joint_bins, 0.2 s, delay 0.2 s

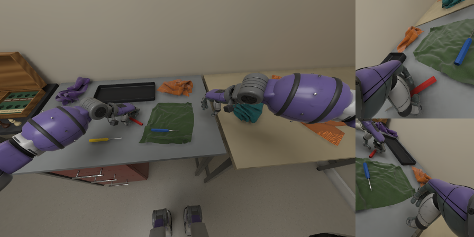R joints 87 64 -84 117 53 -47 34, 476 -182 912, 0 0 -100, 87 50 0, 34, tips 15 22 124, 24 72 126, 6 71 125, -10 40 66. L joints 62 51 -60 91 60 -42 0, 525 203 812, 0 0 -100, -81 58 0, 16, tips 18 -25 106, 17 -68 108, 6 -44 74, -10 -40 66. Torso joints 464. Base. Head -5 55. Camera 143 -6 1341, 57 -5 -82, -9 -100 0

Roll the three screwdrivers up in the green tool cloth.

128 128 128 128 128 128 128 91 128 128 128 128 128 128 128 128 128 128 128 128 126 126 127 124 127 131 126 42 128 128 128 128 128 128 128 128 128 128 128 128 128 128 128 128 128 128
